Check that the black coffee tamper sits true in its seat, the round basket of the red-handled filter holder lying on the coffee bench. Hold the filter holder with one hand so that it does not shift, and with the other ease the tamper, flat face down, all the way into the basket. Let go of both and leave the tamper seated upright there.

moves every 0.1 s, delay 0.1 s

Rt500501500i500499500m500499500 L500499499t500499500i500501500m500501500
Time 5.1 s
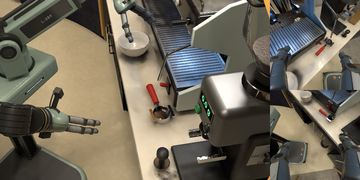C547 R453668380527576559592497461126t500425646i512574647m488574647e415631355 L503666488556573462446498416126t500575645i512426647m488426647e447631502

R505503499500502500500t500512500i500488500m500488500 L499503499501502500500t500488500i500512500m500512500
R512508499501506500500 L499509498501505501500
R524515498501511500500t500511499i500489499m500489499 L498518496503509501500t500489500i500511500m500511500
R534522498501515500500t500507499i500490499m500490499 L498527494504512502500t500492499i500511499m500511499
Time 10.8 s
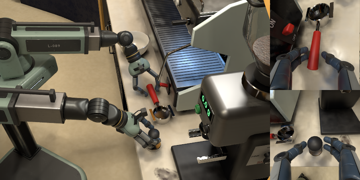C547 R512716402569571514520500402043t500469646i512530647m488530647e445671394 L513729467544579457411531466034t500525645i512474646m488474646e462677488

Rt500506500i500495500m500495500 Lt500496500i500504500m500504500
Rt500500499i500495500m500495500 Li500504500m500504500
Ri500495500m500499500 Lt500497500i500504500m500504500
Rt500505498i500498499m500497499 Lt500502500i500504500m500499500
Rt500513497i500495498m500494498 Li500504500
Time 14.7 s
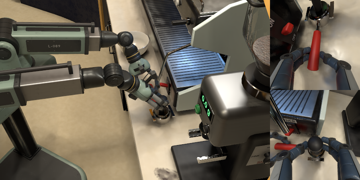C547 R521710436567571521536493407033t500474645i512525646m488526647e456666419 L513729467544579457411531466021t500519645i512481646m488480647e462677488

R501503495505500501500
hold
hold
hold
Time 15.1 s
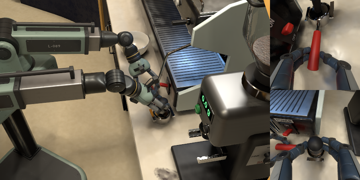C547 R522711434566571526536500407033t500474645i512525646m488526647e457667415 L513729467544579457411531466021t500519645i512481646m488480647e462677488

hold
R500500499t500508498i500494498m500493498 Lt500495499i500504499m500504499
Rt500499500i500499500m500499500 Lt500501500i500501500m500501500
Rt500498500i500502500m500502500 Lt500502500i500498500m500498500
R499499499t500496500i500504500m500504500 Lt500504500i500496500m500496500
R497496499t500490500i500511500m500511500 L498496501t500511500i500489499m500490499
R494492498t500486500i500514500m500513500 L496492503t500515501i500487500m500489500
R489486495t500490500i500511500m500509500 L492485507t500516500i500490500m500492499
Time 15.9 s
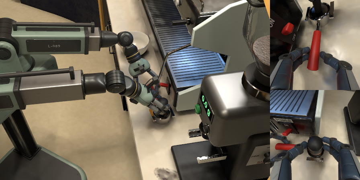C547 R522711434566571526536500407042t500470645i512529647m488530647e457667415 L513729467544579457411531466029t500522645i512477646m488475647e462677488

R483480492i500506500 L488478510t500509500i500495500m500496500
R477472489 L484469515500500501500t500501500i500499500m500499500
R472465488 L481462517500501502500
R470460487 L479457519499502503500t500497500
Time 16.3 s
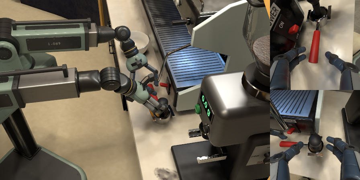C547 R517706432566571526536500407062t500460645i512539647m488539647e452663413 L510723470544579457411531466051t500536645i512468646m488468646e459672490

R470459487 L479455519499503504500t500498500
R473462488 L482459517498503504500
R479468491 L486466513499503503500
R487480494 L491478508
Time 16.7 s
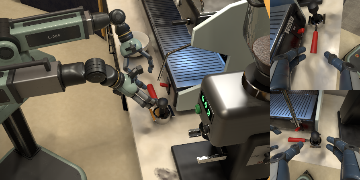C547 R506692428566571526536500407062t500460645i512539647m488539647e441650409 L503708477539580455409527469048t500533645i512468646m488468647e455659497

R494490497 L496488503500501501500
hold
hold
hold
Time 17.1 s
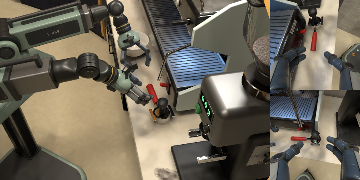C547 R504688427566571526536500407062t500460645i512539647m488539647e439648409 L501704478538580454408526470048t500533645i512468646m488468647e455657498

hold
hold
hold
hold
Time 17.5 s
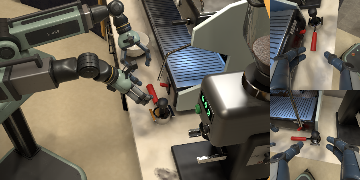C547 R504688427566571526536500407062t500460645i512539647m488539647e439648409 L501704478538580454408526470048t500533645i512468646m488468647e455657498

hold
hold
hold
hold
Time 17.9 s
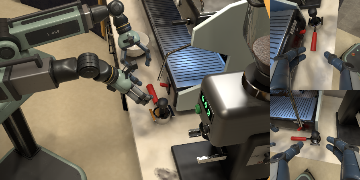C547 R504688427566571526536500407062t500460645i512539647m488539647e439648409 L501704478538580454408526470048t500533645i512468646m488468647e455657498

done
